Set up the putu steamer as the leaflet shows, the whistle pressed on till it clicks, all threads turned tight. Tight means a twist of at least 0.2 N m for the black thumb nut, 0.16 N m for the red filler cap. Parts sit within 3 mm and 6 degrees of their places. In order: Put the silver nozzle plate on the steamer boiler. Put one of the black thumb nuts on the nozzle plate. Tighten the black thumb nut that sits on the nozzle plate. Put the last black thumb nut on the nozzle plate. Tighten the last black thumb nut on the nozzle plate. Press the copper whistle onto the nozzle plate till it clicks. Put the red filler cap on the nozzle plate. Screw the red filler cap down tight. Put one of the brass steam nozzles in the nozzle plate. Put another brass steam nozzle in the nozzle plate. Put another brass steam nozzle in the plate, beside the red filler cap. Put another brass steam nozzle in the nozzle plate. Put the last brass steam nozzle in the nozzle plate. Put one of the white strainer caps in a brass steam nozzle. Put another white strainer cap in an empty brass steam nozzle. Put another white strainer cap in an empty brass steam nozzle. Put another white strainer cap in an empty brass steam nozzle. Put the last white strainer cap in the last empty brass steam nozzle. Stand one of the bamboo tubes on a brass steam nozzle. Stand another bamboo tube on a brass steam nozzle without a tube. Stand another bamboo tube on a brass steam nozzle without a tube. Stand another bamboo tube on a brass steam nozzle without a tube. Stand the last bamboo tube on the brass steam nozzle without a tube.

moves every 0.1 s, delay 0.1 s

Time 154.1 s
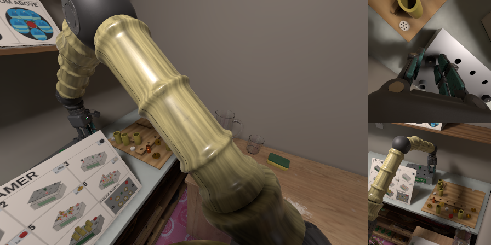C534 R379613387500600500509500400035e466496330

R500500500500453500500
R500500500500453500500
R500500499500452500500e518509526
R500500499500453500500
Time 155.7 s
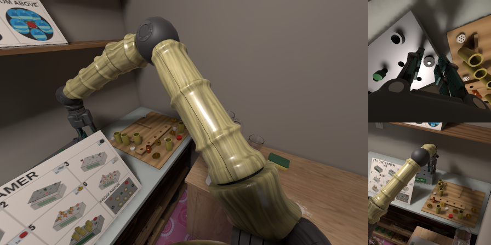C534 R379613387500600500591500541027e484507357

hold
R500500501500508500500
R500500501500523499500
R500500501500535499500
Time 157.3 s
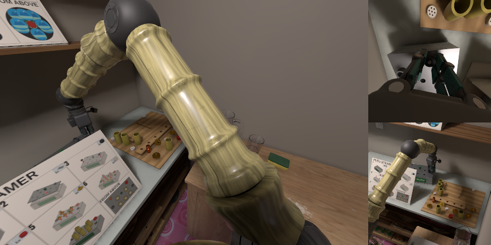C534 R379613386499600499579500438022e474499342

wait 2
R500500500500500500500
R500500500500504500500
R500500500500508500500
R500500500500508500500
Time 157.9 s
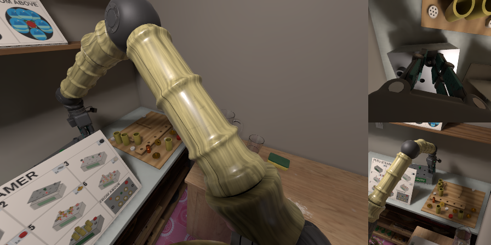C534 R379613386499600499578500438022e474499342

hold
hold
R500500500500502500513
hold
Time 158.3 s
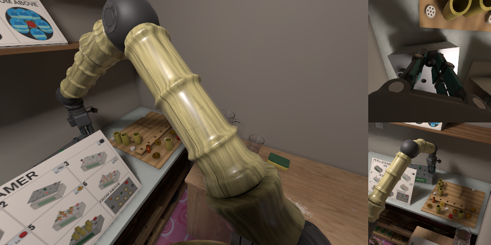C534 R379613386499600499575500433022e474498341

hold
hold
hold
hold
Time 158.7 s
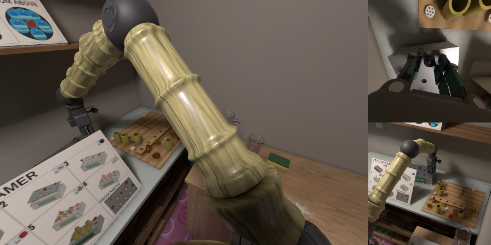C534 R379613386499600499574500432036e473498341

R500491500
R501483500500499500500
R509479499500496500500
R519483499500491500500e522487504
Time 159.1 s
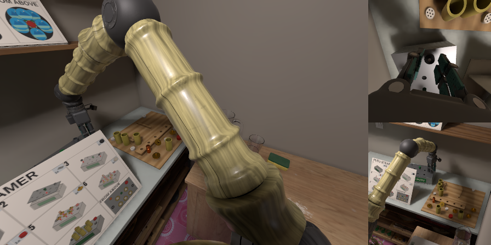C534 R380607386499600499575500434036e476495340

R532492500500484500500e533485510
R544501499500479500500e540486514
R549504499500475500500e545487516
R550505498500472500500e546490517
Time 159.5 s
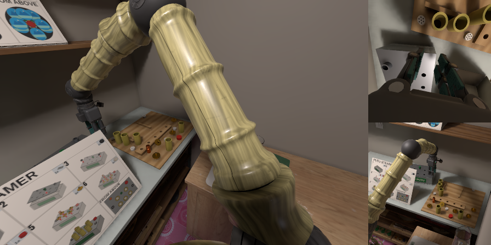C534 R398606386499600500592501460035e493489345

R549505498500471499500e547493517
R549505498500471499500e547496518
R549505499500470499500e549498517
R549505499500470499500e550501517
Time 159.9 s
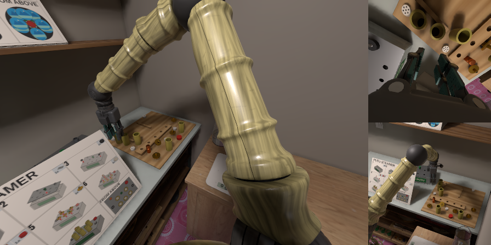C534 R417608385499600500600501498035e509487351

R549505499500471499500
R549505498499472499500
R549506498499474499500
R546508499500478499500e547507510
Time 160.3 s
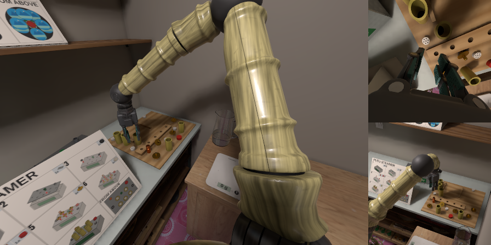C534 R441611385500600500589500546035e537488358

R535513499500484499500
R522516499500490499500
R510511499500495499500
hold
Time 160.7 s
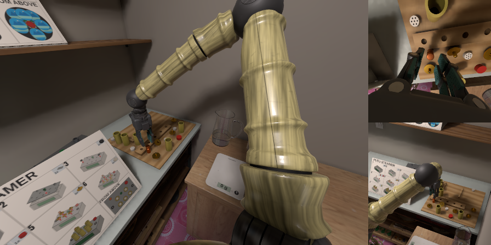C534 R452617384500600500579500561036e547491361

hold
R500500500
hold
hold
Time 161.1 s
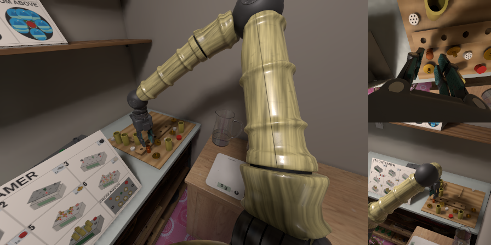C534 R452617384500600500579500561035e547491362

hold
R500508500
R500517501
R500522501
R500522500e492509508
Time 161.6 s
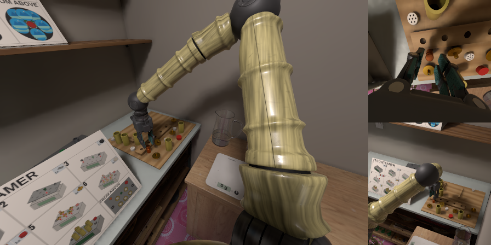C534 R452622385501600500580500561035e544493363

R500517499
R500512499
R500506499
hold
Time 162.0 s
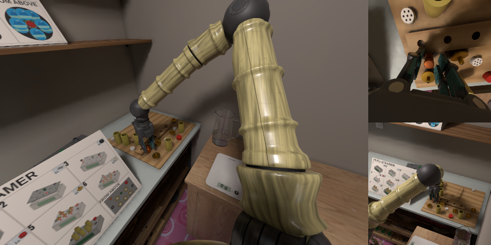C534 R452629385501600500580500561036e542495365

hold
R500500500500500500465
hold
hold
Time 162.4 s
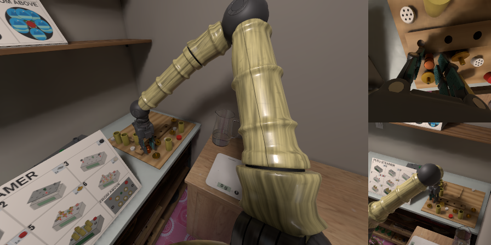C534 R452629385500600500580500561035e542495365

hold
hold
hold
R500488500
R498477500
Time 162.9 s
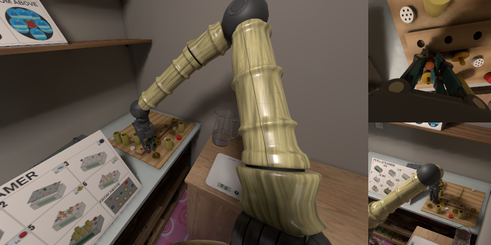C534 R452629384501600500580499561018e542494365

R494471501
R487470502e503495495
R474468506
R463468508
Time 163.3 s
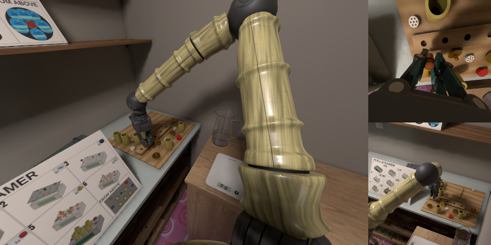C534 R448616386500600500580499561018e543491362

R455469506
R453472501e469499497
R451478493e466500496
R450485487500500501500e462500494
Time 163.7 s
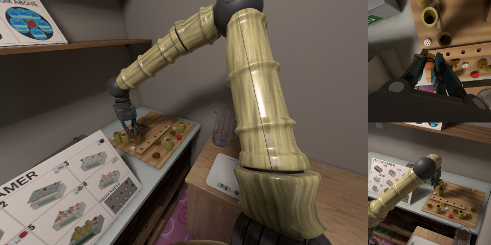C534 R431604388501600500580499561018e533490361

R449491480e459500491
R450495475e458501490
R452498473e459502489
R453500473e459504489
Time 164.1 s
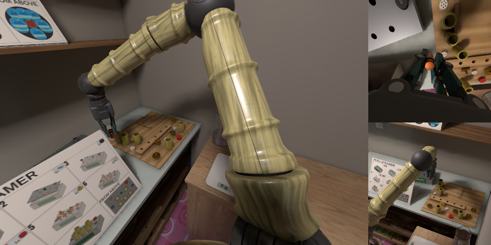C534 R409599379501600500580499561018e514490357

R452501473e459505488
R451500472e459507487
R452500472e459508486
R453500472e460509484
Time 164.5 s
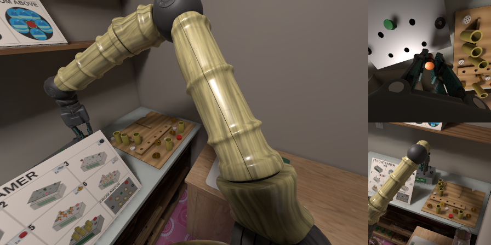C534 R385599366501600500580499561018e491494349

R452501472e460511483
R452501472e460513482
R453500472e461515482
R454500473e462516481
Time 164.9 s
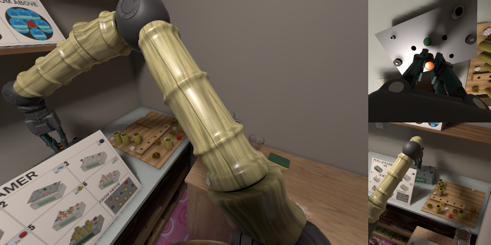C534 R364599354501600500580499561018e473500341

R458503475e465516482
R463505479e470516485
R475509486
R488512492
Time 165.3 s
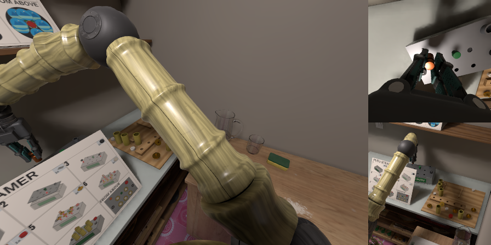C534 R348600344501600500580499560018e461506336

R496508497
hold
R500500500
hold
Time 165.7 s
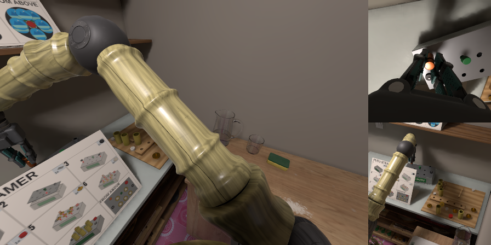C534 R345604342500600500580500560018e458508334

hold
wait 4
R501500500
R502502501
R502503501
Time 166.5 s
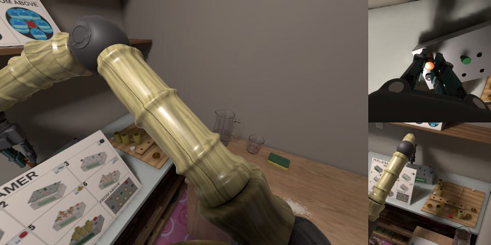C534 R345604343500600500580500560018e458508334

R501504500
R500505500
R500505500
R500507500
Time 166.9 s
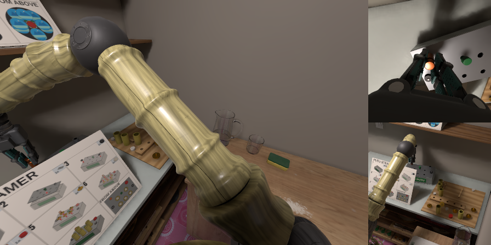C534 R345605343500600500580500560018e458509335

R500500500
hold
hold
hold
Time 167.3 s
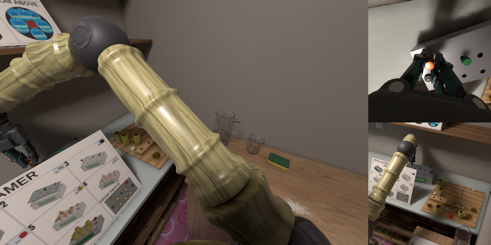C534 R345605343500600500580500560018e458508334

hold
hold
R499500500
R499500500500500501500
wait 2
